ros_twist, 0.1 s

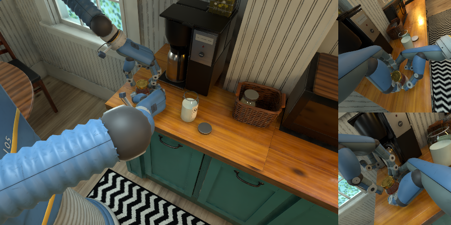R 587 377 967, -15 88 -45, 99 17 0, 62, tips 26 29 198, 42 115 200, 11 117 199, -19 69 90. L 585 383 1032, 0 0 -100, -98 17 0, 61, tips 27 -30 198, 42 -117 199, 11 -117 200, -18 -68 94. Camera 449 -438 1768, 21 62 -76, 96 -29 3

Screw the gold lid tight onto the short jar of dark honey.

right_twist: {linear: {x: 0.000, y: 0.000, z: 0.000}, angular: {x: 0.00, y: 0.00, z: 0.00}}
right_gripper: {position: 0.047}
right_thumb: {thumb_x: 0.000, thumb_y: 0.000, thumb_z: 0.000}
right_index: {index_x: 0.000, index_y: 0.000, index_z: 0.000}
right_middle: {middle_x: 0.000, middle_y: 0.000, middle_z: 0.000}
right_ring: {ring_x: 0.000, ring_y: 0.000, ring_z: 0.000}
left_twist: {linear: {x: 0.000, y: 0.000, z: 0.000}, angular: {x: 0.00, y: 0.00, z: 0.00}}
left_gripper: {position: 0.062}
left_thumb: {thumb_x: -0.002, thumb_y: -0.008, thumb_z: -0.010}
left_index: {index_x: 0.000, index_y: 0.000, index_z: 0.000}
left_middle: {middle_x: 0.000, middle_y: -0.013, middle_z: 0.000}
left_ring: {ring_x: 0.000, ring_y: 0.020, ring_z: 0.050}
